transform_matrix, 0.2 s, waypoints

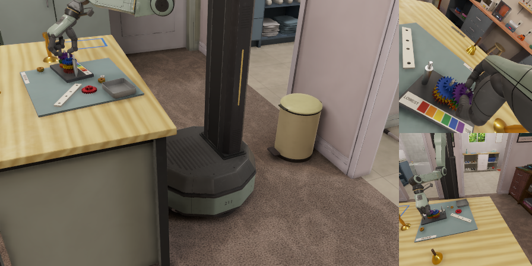R 603 -148 824, -1 7 -100, 98 19 0, 10, tips 23 35 129, 24 76 131, 8 53 84, -14 49 74. Base. Camera 820 1522 1418, -40 -76 -52, -89 45 2
matrix: -0.189 0.982 -0.013 0.603 0.979 0.190 0.069 -0.148 0.070 0.000 -0.998 0.824; gripper: 0.010; thumb: 0.023 0.035 0.129; index: 0.024 0.076 0.131; middle: 0.008 0.053 0.084; ring: -0.014 0.049 0.074
base: 0.000 0.000 0.000

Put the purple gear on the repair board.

matrix: -0.189 0.982 -0.013 0.603 0.979 0.190 0.069 -0.149 0.070 0.001 -0.998 0.825; gripper: 0.000; thumb: 0.023 0.037 0.128; index: 0.024 0.072 0.129; ring: -0.014 0.049 0.075
base: 0.000 0.000 0.001
